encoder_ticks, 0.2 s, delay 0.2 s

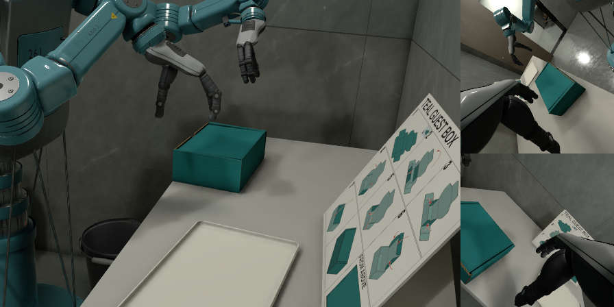R joints 63 35 -46 123 35 -101 54, 515 -154 182, 8 0 -100, 100 5 8, 88, tips 15 -5 125, 21 98 126, 4 98 126. L joints 72 38 -40 76 92 -86 -71, 590 223 190, 27 -7 -96, 7 100 -5, 93, tips 15 7 124, 21 -101 125, 4 -101 125. Torso joints 269. Camera 746 -1101 456, -14 93 -34, 98 17 7
2760,2445,1520,3451,2441,894,2662,88,15,-5,125,21,98,126,4,98,126,2870,2483,1598,2915,3097,1068,1237,93,15,7,124,21,-101,125,4,-101,125,269

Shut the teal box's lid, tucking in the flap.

done
